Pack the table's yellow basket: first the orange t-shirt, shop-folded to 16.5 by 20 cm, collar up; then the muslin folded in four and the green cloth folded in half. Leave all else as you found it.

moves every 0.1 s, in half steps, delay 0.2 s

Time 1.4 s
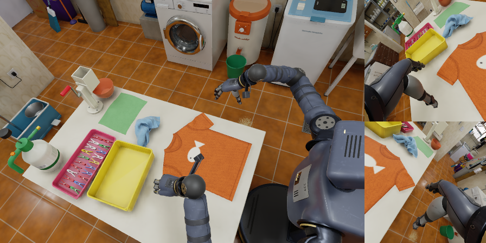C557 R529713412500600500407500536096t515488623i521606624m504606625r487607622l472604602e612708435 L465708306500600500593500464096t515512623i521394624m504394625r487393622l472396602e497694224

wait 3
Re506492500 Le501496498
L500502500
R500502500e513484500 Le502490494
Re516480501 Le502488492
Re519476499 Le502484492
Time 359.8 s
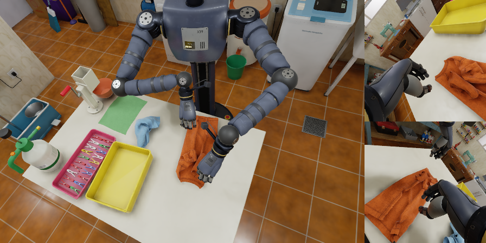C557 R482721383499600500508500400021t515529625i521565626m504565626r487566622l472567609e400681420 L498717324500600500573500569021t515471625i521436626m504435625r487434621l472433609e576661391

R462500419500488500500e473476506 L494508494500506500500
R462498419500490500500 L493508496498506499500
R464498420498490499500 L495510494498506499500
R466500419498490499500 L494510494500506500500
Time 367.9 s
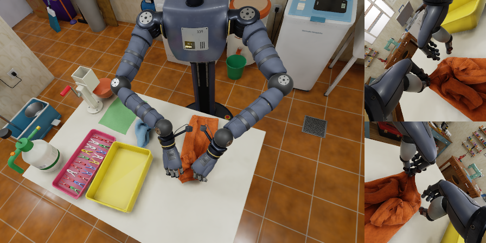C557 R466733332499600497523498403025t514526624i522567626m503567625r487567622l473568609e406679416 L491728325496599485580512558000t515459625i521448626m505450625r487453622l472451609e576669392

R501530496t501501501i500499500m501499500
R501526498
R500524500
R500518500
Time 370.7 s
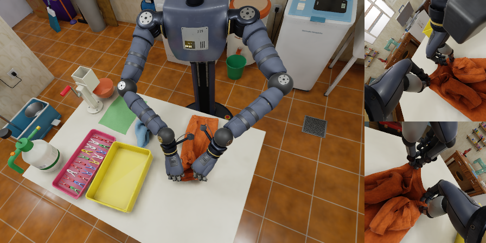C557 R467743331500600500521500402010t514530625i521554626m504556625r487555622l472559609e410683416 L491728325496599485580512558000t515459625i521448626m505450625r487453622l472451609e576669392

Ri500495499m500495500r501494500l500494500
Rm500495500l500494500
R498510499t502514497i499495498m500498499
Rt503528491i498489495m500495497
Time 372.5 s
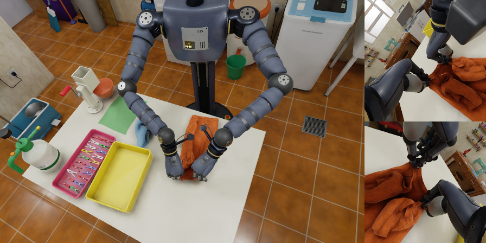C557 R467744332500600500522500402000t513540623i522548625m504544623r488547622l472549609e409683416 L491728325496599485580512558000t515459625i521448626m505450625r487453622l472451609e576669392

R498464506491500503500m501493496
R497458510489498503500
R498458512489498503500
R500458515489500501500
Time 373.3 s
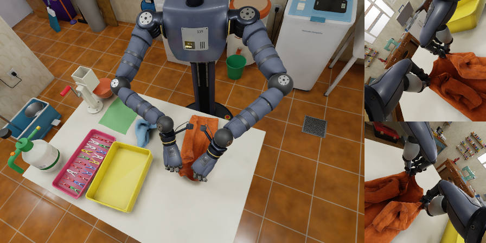C557 R466729335497599486523487403000t514541623i522548625m506545625r488547622l472549609e401681419 L491728325496599485581512558000t515459625i521448626m505450625r487453622l472451609e576669392

hold
hold
hold
hold
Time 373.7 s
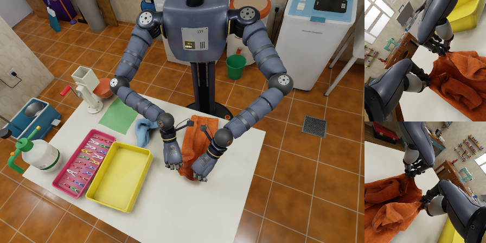C557 R467728336497599486523487404000t514541623i522548625m506545625r488547622l472549609e401681419 L491728325496599485580512558000t515459625i521448626m505450625r487453622l472451609e576669392

hold
hold
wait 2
R501494504498496501500 L503492505498498501500
R503486511495494503500 L505484510494498500500e518488503
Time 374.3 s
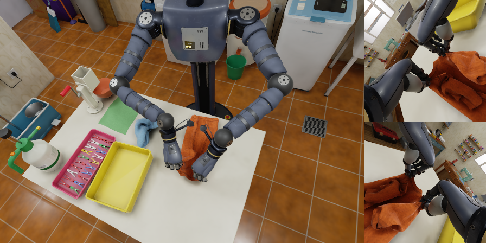C557 R466728336497599486523487404000t514541623i522548625m506545625r488547622l472549609e401681419 L491728325496599485580512558000t515459625i521448626m505450625r487453622l472451609e576669392

R505476518491492503500 L509474517491498502500e529484507
R507470525488490505500 L513468527489498503500
R509468532483490507500e478492510 L515462534484498506500
R512470537481492507500e478494512 L517460541482498505500
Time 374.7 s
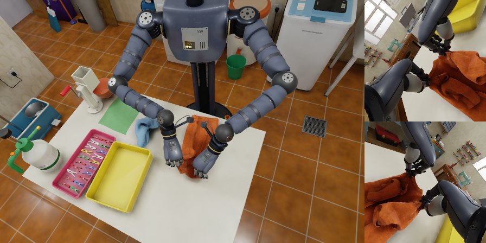C557 R467724339495598479529482406000t514541623i522548625m506545625r488547622l472549609e398680421 L493723328495598479579517559000t515459625i521448626m505450625r487453622l472451609e582667394

R513474541481494507500 L519464548480498504500
R512478543479496506500 L518470549479498506500
R513484540479498506500 L518476545479498506500
R510490535482500505500 L515482540482498505500
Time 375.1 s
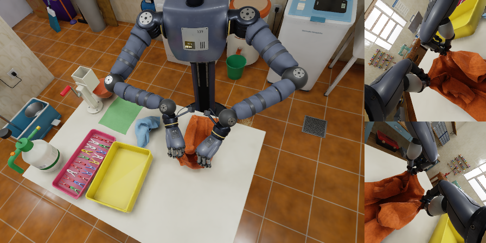C557 R470718347491593465535470411000t514541623i522548625m506545625r488547622l472549609e394680424 L496715337491593465577529556000t515459625i521448626m505450625r487453622l472451609e593669400

R509494526486500504500 L512488531486500504500
R505498518491500502500 L508492521491500502500
R503498509 L503496511496500501500
hold
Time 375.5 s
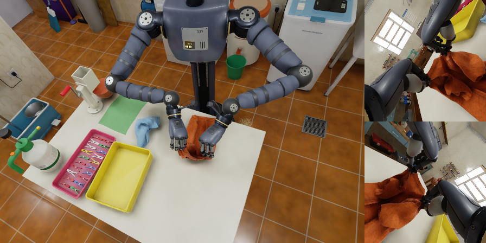C557 R472716352488588455536461415000t514541623i522548625m506545625r488547622l472549609e393683426 L499712344489588455576537553000t515459625i521448626m505450625r487453622l472451609e599673405

hold
hold
hold
hold
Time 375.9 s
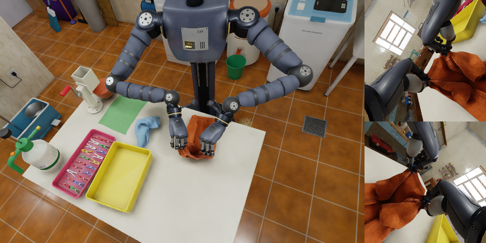C557 R472716353488588455536461415000t514541623i522548625m506545625r488547622l472549609e393684426 L499712344489588454576537553000t515459625i521448626m505450625r487453622l472451609e599673406

B495500500
B483500500
B468500500
R501494511498500501500 B455500500
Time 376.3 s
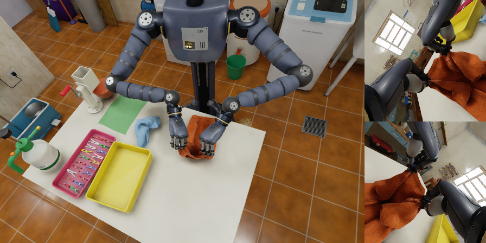C557 R472717354489589455536462415000t514541623i522548625m506545625r488547622l472549609e394684429 L499713346489589455576537553000t515459625i521448626m505450625r487453622l472451609e599673409

B447500500
B445500499
L501498502 B448500499
B457500500
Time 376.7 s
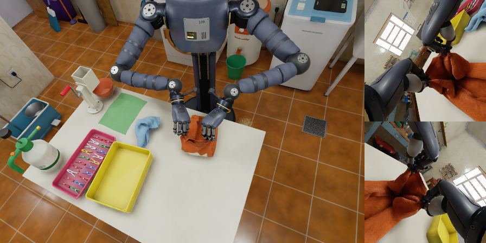C557 R475715377488588454536461415000t514541623i522548625m506545625r488547622l472549609e397684450 L503711369489588454576537553000t515459625i521448626m505450625r487453622l472451609e602673430

B471500500
B487500500
hold
hold
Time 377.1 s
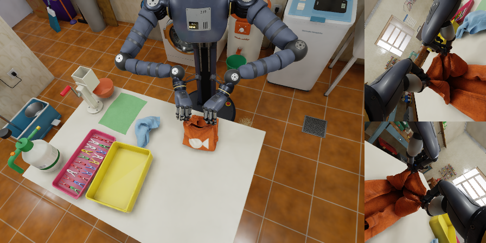C557 R477715391488588454536461415000t514541623i522548625m506545625r488547622l472549609e399684464 L505711383489588454576538553000t515459625i521448626m505450625r487453622l472451609e605673443

hold
hold
hold
hold
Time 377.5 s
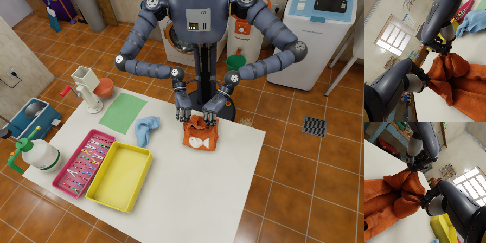C557 R477716389488588455536461415000t514541623i522548625m506545625r488547622l472549609e399684463 L504712381489588455576537553000t515459625i521448626m505450625r487453622l472451609e604673443

hold
L501502498
R503502505498500501500 L503502505498500501500
R505504512493500502500 L506504514493500502500
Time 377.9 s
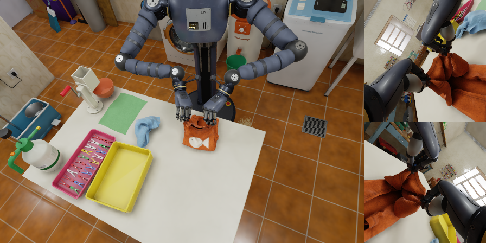C557 R477716390488588454536461415000t514541623i522548625m506545625r488547622l472549609e399684463 L504712381489588454576537553000t515459625i521448626m505450625r487453622l472451609e605673443

R509508519489498503500 L510510524489500503500
R510510522486498504500 L512514529486498504500
R511516524484498506500 L513520533484498506500
R513518527480498504500 L512524537481498507500
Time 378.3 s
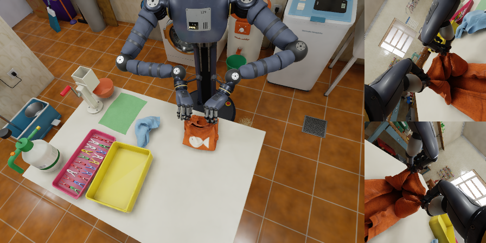C557 R478717393486584448537456418000t514541623i522548625m506545625r488547622l472549609e399687465 L506714385487585448575543551000t515459625i521448626m505450625r487453622l472451609e608678447

R512522529479500506500 L514528538479498508500
R512524531479500506500 L514530536477498508500
R513528527479498506500 L511534533477500506500
R510530524479498506500e508526515 L510536530479500506500
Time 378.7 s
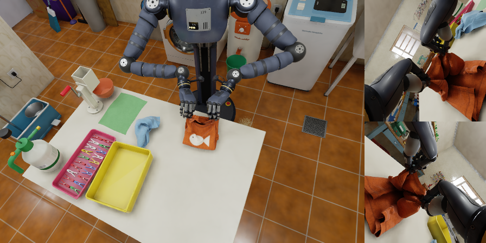C557 R481721398483575436540446426000t514541623i522548625m506545625r488547622l472549609e401694469 L509719393483575436572554544000t515459625i521448626m505450625r487453622l472451609e612688458

R508532521479498506500e510524516 L508538528479498506500e503544551
R506534521479500506500e511526518 L507540525479498506500
R507538519479500506500e514528517 L506540521477498506500
R506538516479498508500 L505542518477498508500
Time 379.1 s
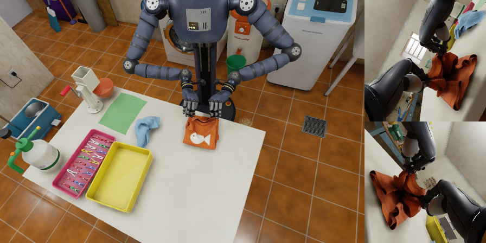C557 R483728403480563425544437435000t514541623i522548625m506545625r488547622l472549609e403700473 L511727398481564425569563536000t515459625i521448626m505450625r487453622l472451609e612698469

R503534511479498506500 L504540514479500506500
R503530509482498505500 L503534511482500505500
R503524505488500505500 L500524506486500504500
R503516505493500504500 L501516504491498503500
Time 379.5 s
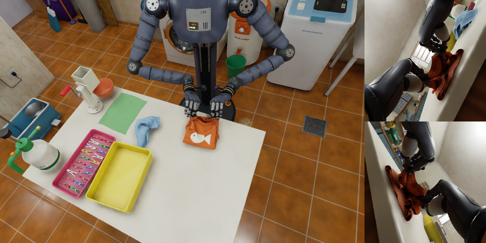C557 R484735405479550416548431446000t514541623i522548625m506545625r488547622l472549609e406705476 L512735401478551417565571527000t515459625i521448626m505450625r487453622l472451609e610706479

R501508502 L499508502
L499504502498500501500
hold
hold
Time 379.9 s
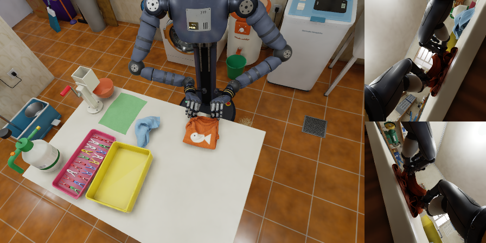C557 R484737406478547415549430448000t514541623i522548625m506545625r488547622l472549609e407706476 L512737402478547414564573524000t515459625i521448626m505450625r487453622l472451609e608708480

R500500500498500499500
L500498500
R499498502
R501494504 L501496502
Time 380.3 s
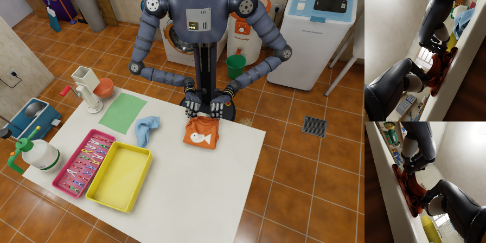C557 R484737406478546414549429449000t514541623i522548625m506545625r488547622l472549609e407707477 L512737402478547414564573523000t515459625i521448626m505450625r487453622l472451609e609708480

R502492507 L500496506
R503492511 L502496509
R504496516 L503498511498500499500
R505498518498500501500 L503500511496500501500
